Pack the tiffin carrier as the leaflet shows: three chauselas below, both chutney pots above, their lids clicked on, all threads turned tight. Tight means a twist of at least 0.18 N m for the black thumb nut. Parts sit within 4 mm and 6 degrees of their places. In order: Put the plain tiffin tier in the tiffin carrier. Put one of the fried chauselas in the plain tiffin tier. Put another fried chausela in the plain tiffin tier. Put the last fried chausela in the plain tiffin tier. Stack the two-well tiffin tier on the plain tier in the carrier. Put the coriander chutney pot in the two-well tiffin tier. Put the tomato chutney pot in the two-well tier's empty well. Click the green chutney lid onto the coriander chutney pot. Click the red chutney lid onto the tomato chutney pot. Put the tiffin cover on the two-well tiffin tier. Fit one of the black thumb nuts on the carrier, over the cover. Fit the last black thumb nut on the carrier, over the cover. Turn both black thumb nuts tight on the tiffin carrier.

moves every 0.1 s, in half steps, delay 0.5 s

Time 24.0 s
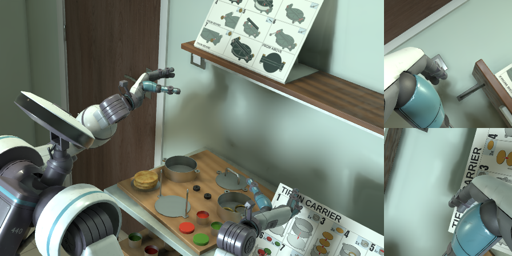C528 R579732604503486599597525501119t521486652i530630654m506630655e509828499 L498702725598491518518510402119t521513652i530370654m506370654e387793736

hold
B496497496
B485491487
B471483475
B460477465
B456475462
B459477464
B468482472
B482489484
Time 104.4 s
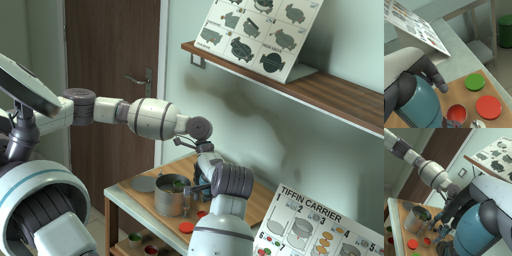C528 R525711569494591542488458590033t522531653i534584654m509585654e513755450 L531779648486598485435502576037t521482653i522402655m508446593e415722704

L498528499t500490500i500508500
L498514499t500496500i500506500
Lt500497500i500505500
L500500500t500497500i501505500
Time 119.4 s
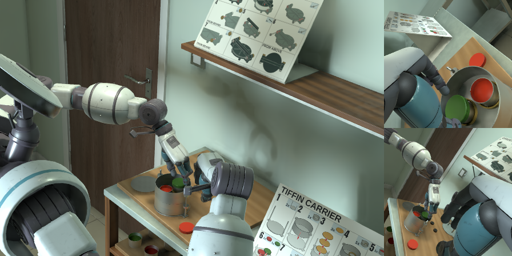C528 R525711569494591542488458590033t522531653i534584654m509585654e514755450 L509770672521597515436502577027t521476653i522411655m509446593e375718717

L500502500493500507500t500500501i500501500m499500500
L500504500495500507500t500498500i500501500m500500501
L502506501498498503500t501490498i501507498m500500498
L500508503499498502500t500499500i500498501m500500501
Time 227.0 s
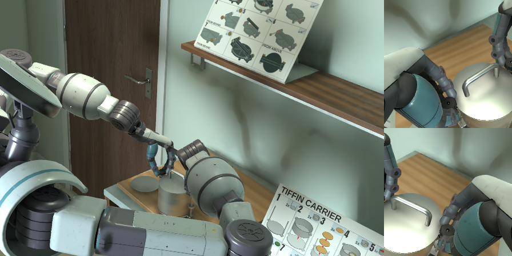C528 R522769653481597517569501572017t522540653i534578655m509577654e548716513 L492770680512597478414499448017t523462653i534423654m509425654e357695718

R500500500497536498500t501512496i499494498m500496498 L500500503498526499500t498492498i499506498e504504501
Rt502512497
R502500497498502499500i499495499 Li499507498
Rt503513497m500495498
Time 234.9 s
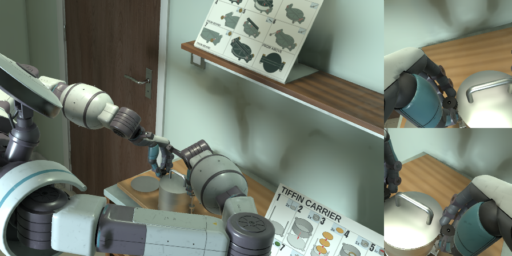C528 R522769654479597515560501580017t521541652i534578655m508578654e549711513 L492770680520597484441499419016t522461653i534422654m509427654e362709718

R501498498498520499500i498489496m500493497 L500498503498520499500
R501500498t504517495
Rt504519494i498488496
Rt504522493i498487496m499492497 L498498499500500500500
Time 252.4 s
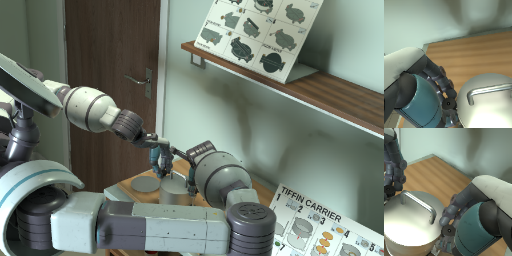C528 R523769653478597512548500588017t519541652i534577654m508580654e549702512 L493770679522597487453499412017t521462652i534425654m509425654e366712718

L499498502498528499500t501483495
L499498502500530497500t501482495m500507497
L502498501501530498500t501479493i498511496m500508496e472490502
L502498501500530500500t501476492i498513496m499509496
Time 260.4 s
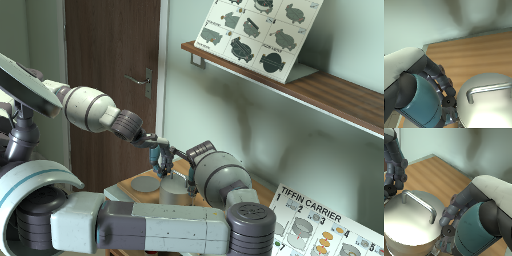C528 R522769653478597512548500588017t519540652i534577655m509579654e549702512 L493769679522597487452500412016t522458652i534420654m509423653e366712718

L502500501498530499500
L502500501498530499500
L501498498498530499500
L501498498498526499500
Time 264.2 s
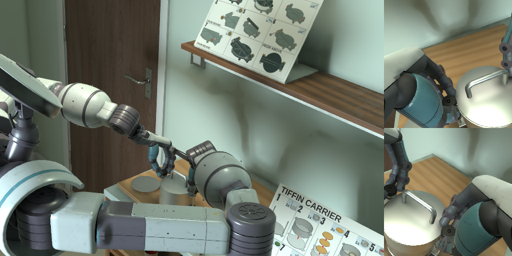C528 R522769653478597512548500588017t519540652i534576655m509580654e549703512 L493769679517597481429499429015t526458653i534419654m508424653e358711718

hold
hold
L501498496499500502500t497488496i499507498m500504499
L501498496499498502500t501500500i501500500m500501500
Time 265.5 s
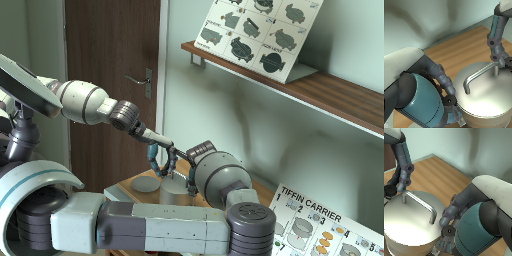C528 R523769653478597512548500588017t518541652i534576655m509580654e549703512 L493769679515596478420499440019t528459653i534416654m508424652e355710718

Li500504500
Li500504500
Lt500495499i499501500m500502500
Lt501487496i499505498m500506498
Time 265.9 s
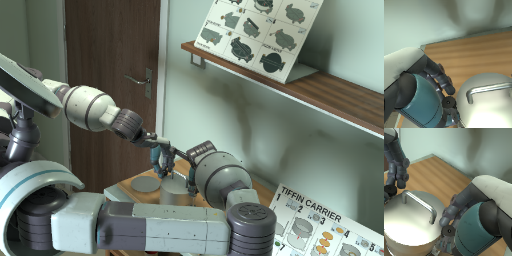C528 R523769653478597512548500588017t519541652i534576655m509580654e549703512 L494769679523596487452499412024t523462653i534417654m509419654e366712718

hold
Lt501489497
Lt501489497i499507498m500503499
L499498502499502502500t502486496i499509498m499504499
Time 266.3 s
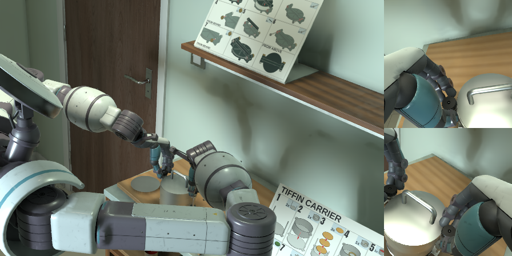C528 R523769653478597512548500588017t519541652i534576655m509580654e549703512 L493769679523597488453500412024t521463653i534421655m509417654e367712718

Lt502483495i498510497m499506498
L499498502500502500500
L499498502500504500500
L499498502500512500500t502482494i499511497
L500498503500520500500t502479493i499512496m500506497
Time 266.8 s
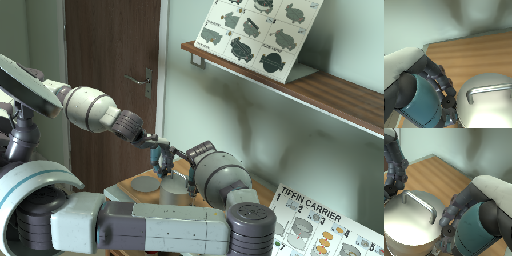C528 R523769653478597512548500588017t519541652i534576655m509580654e549703512 L493770679523597488453500412018t521459652i534420654m509421653e367712718

L500498503498526499500t502477492i498513496m500507497
L500498503498528499500t502476491i498514496m500507497
L500498500500530497500t502475491i498515495m500507497
L500498500500530497500t501475491m500507498e474492499
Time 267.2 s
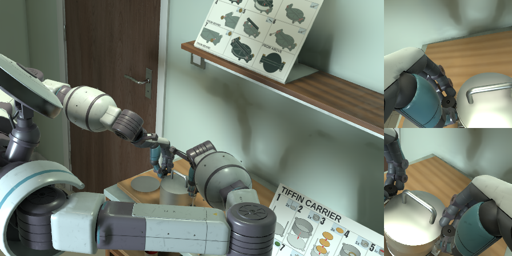C528 R523769653478597512548500588017t519541652i534576655m509580654e549703512 L493770679522597487451499413017t521459652i533420654m508422653e366712718

L500498500500530500500
L502498501500530500500
L503498500498530499500
L501498498498528499500
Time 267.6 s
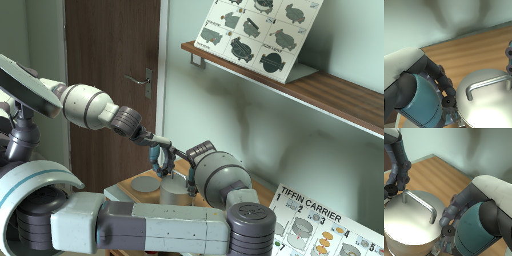C528 R522769653478597512548500588017t519540652i534576655m509580654e549703512 L493770679519597483437499422016t522459652i534420654m508423652e361711718

L501498498498518499500t498476491i497516495m500505498
hold
hold
Lt498482494i498512497m501503499
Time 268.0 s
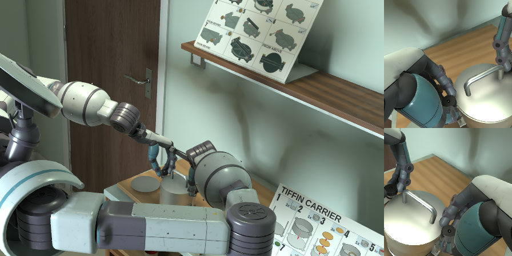C528 R523769653478597512548500588017t519540652i534576655m509580654e549703512 L493770680515597480421499438015t524458652i534420654m508425652e356710718

Lt499494498i500504499m500501500
L500498497500498500500t500501500i501500500m500499500
L500498497500494500500i500499500
L501500496500470500500m500499500e516498502
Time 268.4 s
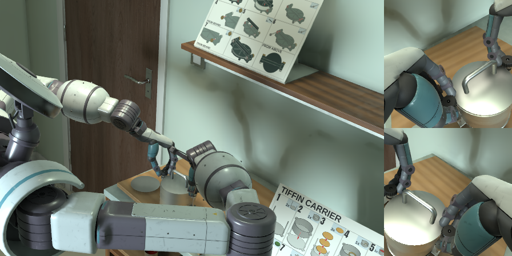C528 R523769653478597512548500588017t519540652i534576655m509580654e549703512 L493770680512597477414499449015t524458653i534420654m508425652e354710718

L499500494500444500500t500501500i499499500m500499500
L499500494502432501500t500502500i500497500m500497500
L499500494502432501500t498497499i499503499m501497501e566510500
L500500497502456501500t499486496i499509498m501504500
Lt501477493i498514497m500510498
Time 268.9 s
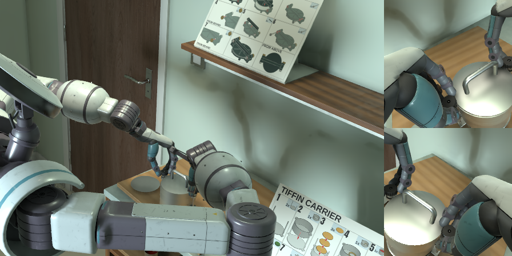C528 R523769653478597512548500588017t519540652i534576655m509580654e549703512 L493769680514597478417499445019t524460653i534418655m508424652e354710718

L499500502502496501500t502475491i499513496m500512496
Lt502481494i499509498m500508497
Lt502484495i499508498m500506498
hold
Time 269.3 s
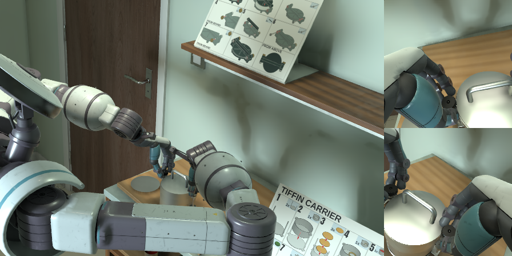C528 R523769653478597512548500588017t519541652i534576655m509580654e549703512 L494769679522596486450499414020t523460652i534418654m508420653e364712718

L499500502500502500500t502483495
hold
Lt502482494m500507497
L500500500500502500500t502479493i498510497m500509496
L502500501498512499500t503477492i498512497m500510496
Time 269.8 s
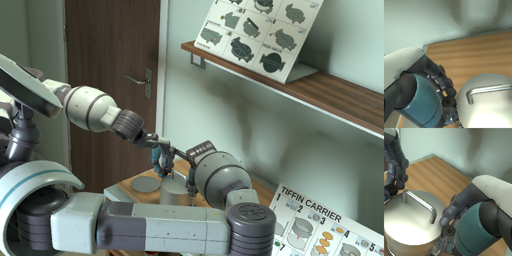C528 R523769653478597512548500588017t519541652i534576655m509580654e549703512 L494769679522597487453499412017t522458652i534421654m509422653e367712718

L500500503498522499500t502483494i498508497m500507497
L500500503500526500500
L502500501500528500500
L502500501498530499500i499509498m500506498e470490501
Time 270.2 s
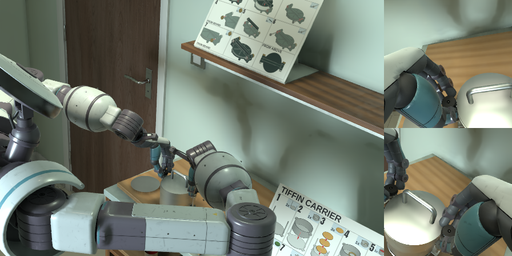C528 R523769653478597512548500588017t519541652i534576655m509580654e549703512 L493769679522597487452499412016t522458652i534420654m509422653e366712718

L500500500498530499500t499481494i499510498m500507498
L500498500498530499500t498478492i499512497m500507497
L503500500498530499500t498476491i498514496m499508497
L503500500498530499500
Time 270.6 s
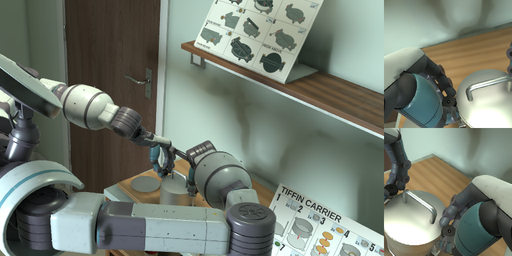C528 R523769653478597512548500588017t519540652i534576655m509580654e549703512 L494769679519597484438499421016t525458653i533420654m509423653e362711718

L503498500498528499500t497476491m500508497
L501500498500518500500
hold
Rt502514496i498490496m501497500
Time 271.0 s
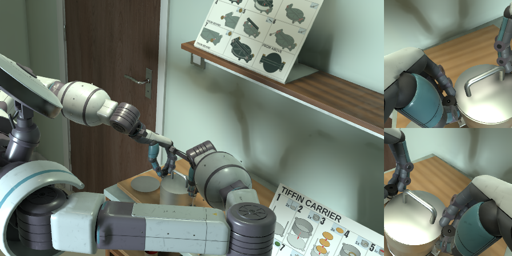C528 R523769653478597512548500588017t519540652i534576655m509580654e549703512 L493769680516597479423499437016t526458653i534419655m509424653e357710718

Lt495476491i499514496
Rt502511497i498492497m500498499 Lt496482494i499511497m500505498
Rt501504499i500497499m500499499 Lt498494498i499504499m500502499
Rt501500500i500500501m499500500 Lt500501500i499500500m500499500
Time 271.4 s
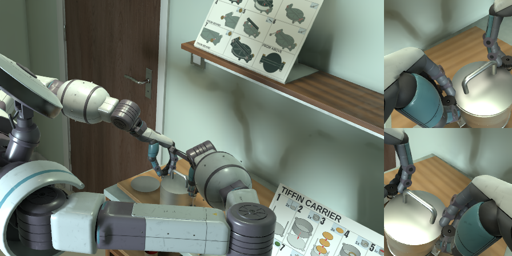C528 R523769653478597512548500588017t519540652i534576655m509580654e549703512 L494770680512597478414499450015t527457653i533419655m508425652e354710718

R500498500500498500500t500499500i500501500m500501500 L500498497498498499500i499499500
Ri500501500 Lt500501500i500499500m500499500
R501500498t501500500i500501500m500502500 L501500498500502500500i500499500m500499500
R504500498t504504500i499497500m500499500 L503500500500504500500t494498499i500503499m501497501
Rt504512497i499493498m500495498 L503500500500504500500t495487496i500508498m501502500
Rt503516496i499491497m500493498 Lt497477492i499513496m501507498
Rt502513496 Lt500474491i499513497m500510497
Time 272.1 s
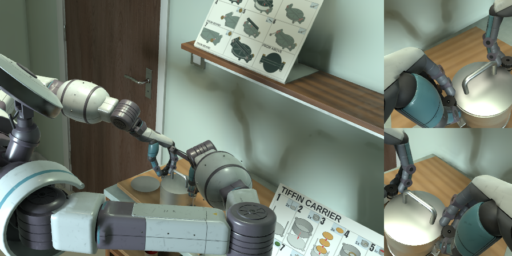C528 R523769653478597512547500588020t518538653i534578655m509581654e549703512 L494769680513596477414499449019t528460653i533417655m507423652e354710718

Rt502515495i498492497 Lm500510496
R503500500500502500500t502518494i498491497m500494498 Lt500476491
Ri498490497 Lt500477491
Rt502520494i498489497m500492498 L500500500499502502500t500479492i498511496m500509497
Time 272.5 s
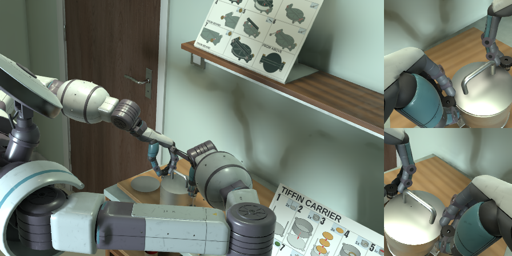C528 R523769653478597512547500588018t520540653i534577655m509580653e549703512 L494769680513596477413500451017t525459652i534419654m508422653e354710718

R500498500500502500500t502522493i498488496m499491497 Lt500480493i498510497
Rt502525491i498486495m499490496 L500500500500502500500t500483494i498509497m500507497
R500500500500504500500 L500500500500502500500t499486496i498507498m500505498
R500500500500512500500t503525491 Lt499488496i498506498
R501498498500520500500m500490496e499496509
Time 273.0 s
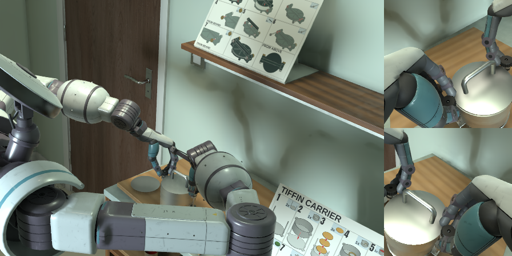C528 R523769653478597512548500588017t520541652i534577654m509579653e549703512 L494769680513596477413500451015t526457652i534420654m508423652e354710718

R501498498500526500500 Li499507498
R501498498500528500500 Lt500486496
R498498499500530500500 Lt500483495i499509498m500507498
R498500499498530499500 Lt500480493i498511497m500508497
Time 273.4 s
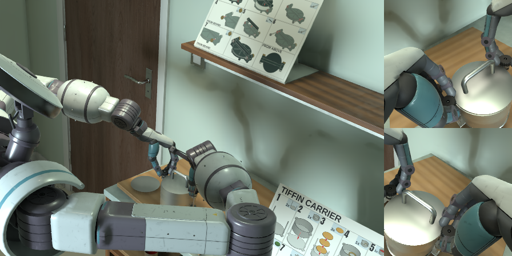C528 R523769653478597512550500587016t519541652i535576654m508579654e549703512 L494769680512597477412499452016t527458653i534419654m508423652e354710718

R500500497498530499500t508524492i497488496m499487495e501498520 Lt500479492i498512497m500509497
R500498497500530500500
R500498497501530498500 Lt500481493
R500500497498528499500
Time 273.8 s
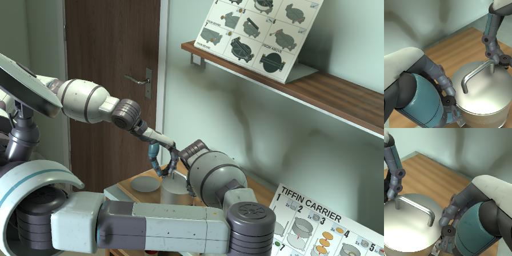C528 R523769653480597516564500577015t517542652i535575654m509580654e549703513 L494769680512596477412499452016t527458653i534419654m508423652e354709718

R501498498498518499500
Lt500482494i498511497m500508497
Rt510524492
hold
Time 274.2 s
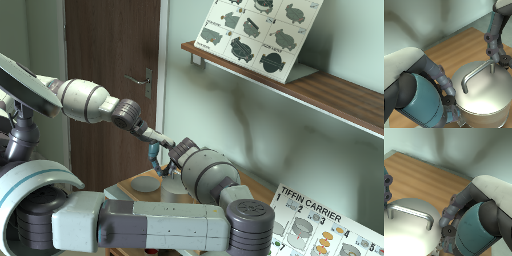C528 R523769653484597520580500561015t515542652i535575654m509581654e549704518 L494769679512596477412499452016t527457652i534419655m508423653e354709718

Rt508518495i498491497m499489496 Lt500483494
R501498498500500500500t502506499i499497499m500496499
R501498498500498500500t499500500i500501500m500501500
Rt499500500
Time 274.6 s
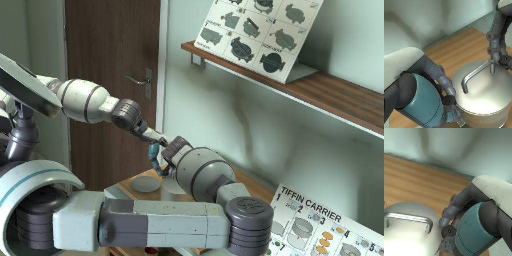C528 R523769653488597522587500550015t515542652i535575654m509581654e549705521 L494769679512596477412499452016t527457652i534419655m508423653e354709718

R501500498500494500500t500500499i500501500m500501500
R503500500500470500500t500500499m500501500e501490474
R504502501499444502500t500498500i500502500m500503500 Le500496500
R504500501499432502500t502493501i499507500m500505500
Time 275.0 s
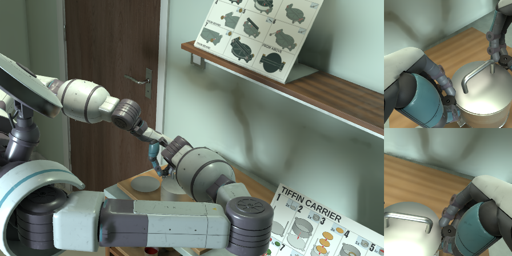C528 R523769653488597522587500550016t516541652i535575654m509581654e549705521 L494769679512596477412499452016t527457653i533419655m508423653e354709718

R504498501500434503500t506496501i499500500m499498500
R502500501500456503500t506499501i499499500m499495500 Lt501485495i499509497m500507497
R500498503502482501500t504500501i499499500m500495500 Lt500490497i499507498m501505498
Rt501500500m500495500
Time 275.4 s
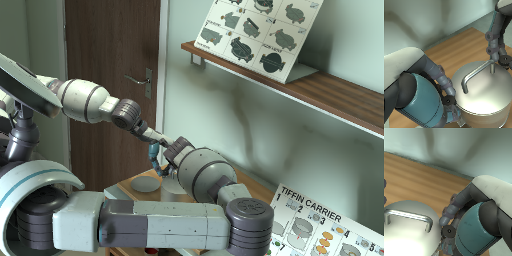C528 R523769653486597520581500558020t515539652i535577655m510582654e549704519 L494769679512596477412499452016t527457653i533419655m508423653e354709718

Rm500495500 Lt500487496i498508498m500506498
R498500499502500501500t501509498i500495499m500497499 Lt501484494i498510497m500508497
R498500499t502520495i499490497m500493496 Lt501481494i498511497m500509497
Rt503528491i498486496m499488494
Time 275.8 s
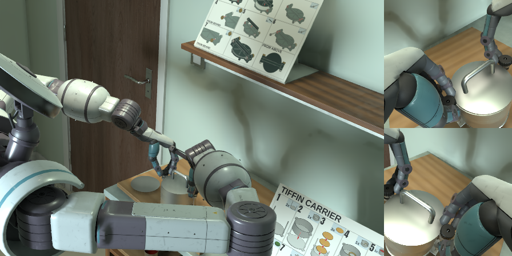C528 R523769653478597511550501587026t520535653i534580655m509582654e549702512 L494769679512597477412499452016t527457653i533419654m508423653e354709718

Rt502519494i499490497m499491496
Rt501516495i499492498
Rm500492497
R500498500500502500500 Lt500483494
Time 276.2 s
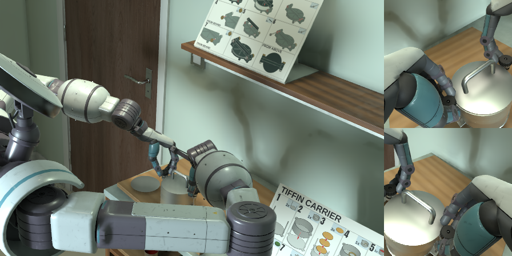C528 R523769653478597512548501588022t522536653i533579655m509579655e549702512 L494769680512597477412499452016t528458653i533419654m508423652e354709718

hold
R500498500500502500500
R500498500500502500500
R500498500500510500500 Lt500484494i499510497m500508497
R500498500500520500500
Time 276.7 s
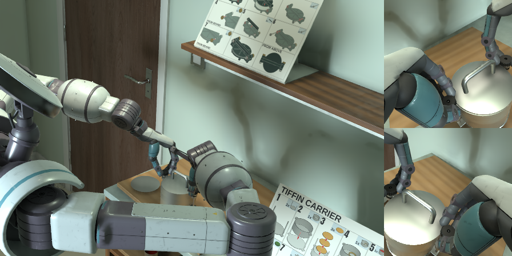C528 R523769653478597512549501587017t522540652i534577654m509578654e549702512 L494769680512597477412499452016t528457653i533419654m508423653e354709718

R500498500501526498500e500498510
R498498499501528498500 Lt500489497i498507498m500506498
R498498499498530499500 Lt500487496i498508498
R501498498498530499500t505518494i498490497m499489496 Lt500484495i498509498m500508497
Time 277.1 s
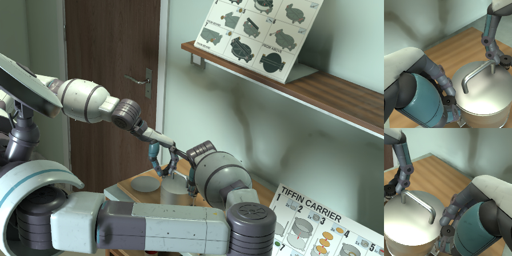C528 R523769653478597512551501586017t522540652i534577654m509579654e549702512 L494769680512597477412499452016t528457653i533419654m508423653e354709718

R500500497500530500500t506521493i498489496m499488495 Lt501482493i498511497m500509496
R500500497500530500500t507524492i498488496m499487495 Lt501482494
R500498497498530499500t508523492e499498529
R500498497498528499500i497488496
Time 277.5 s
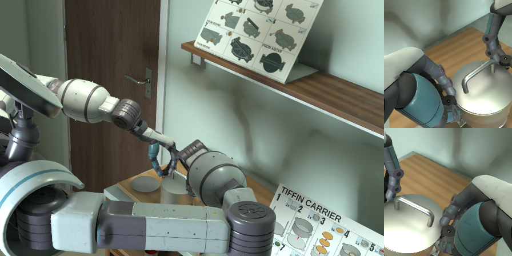C528 R523769653481597517566500575017t519540652i534577654m509579654e549703513 L494769680512597477412499452016t528458653i534419654m508423653e354709718

R501498498501520498500t509523492
R501498498
R501498498498502499500
hold
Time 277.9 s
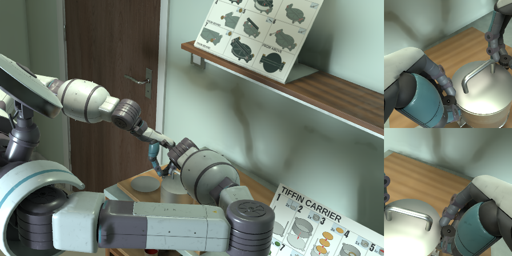C528 R523769653485597521581501558016t518541652i534576654m509579654e549704517 L494769680512597477412499452015t529457653i534419654m509423652e354709718

Rt508519494i498490497m500490496
R501498498500500500500t503507498i499496499m500496499
R501498498500498500500t500499500i500501500m499500500
Rm500501500
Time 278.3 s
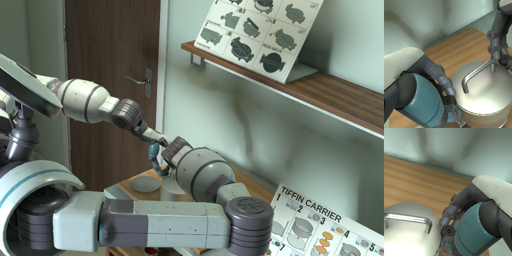C528 R523769653488597522587500549016t518541652i534576654m508579654e549705521 L494769680512596477412499452016t529457653i534419654m509423652e354709718

R501500498500496500500i500501500
R500500500499472502500t501500500i500501500m500501500e501492474
R502502501499446502500t500498500i500502500m500503500
R502502501499432502500t501494500i499506500m500505500e501486454
R503502502500430503500t504497501i499500500m501498500e500472466
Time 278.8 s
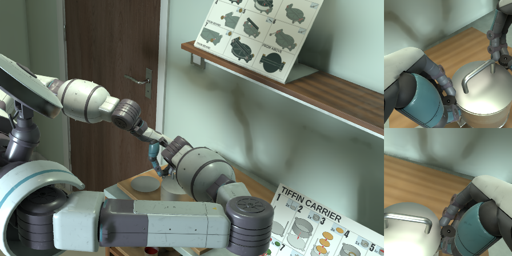C528 R523769653488597522587500549018t517540652i534577655m509580655e549704521 L494769680512596477412499452016t529457653i534419654m509423652e354709718

R503496502502452501500i500499500m501495500
Rt502499501i500499500m500495500
Ri500501500
Rt501509498i499495499m499496498
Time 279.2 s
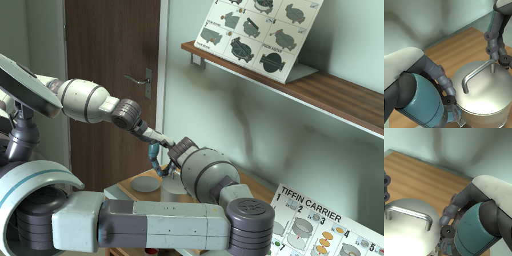C528 R523769653484597518575501566022t518538652i534579655m508581655e549703516 L494769680512596477412499452016t529457653i534419654m509423652e354709718

Rt502520494i499490497m499491496
Rt503528491i498486496m499487494
Rt502521493i499489497
Rt502516496i499492498m500490497
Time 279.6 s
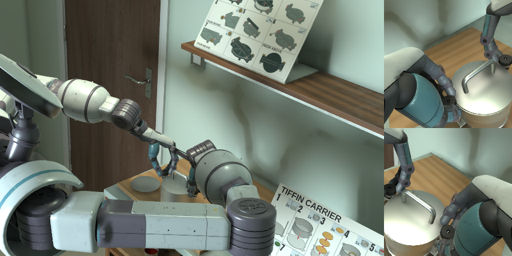C528 R523769653478597511549501587025t521534653i534580655m509580655e549699512 L494769680512596477412499452016t529457653i534419654m509423652e354709718

Rt502518494i499490497m500489496
Ri498491497m500490496
R500500500500502500500t502515496i499493498m500491497
hold
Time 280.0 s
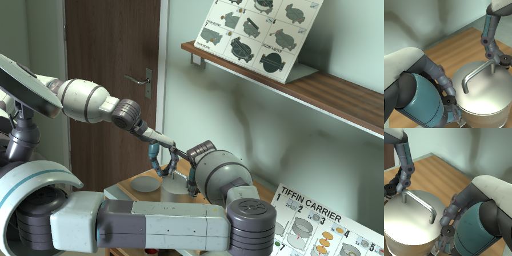C528 R523769653478597511548501587017t522540652i534577654m508578654e549700512 L494769680512597477412499452016t529457653i534419654m509423652e354709718

hold
R500500500500502500500
R498500499500512500500e499496504
R498500499500520500500
R498500499500526500500t502518494i498491497m499490495
R498500499500530500500t503521493i498490497m499488495
R498500499500530500500t504523492i498489496m499486494
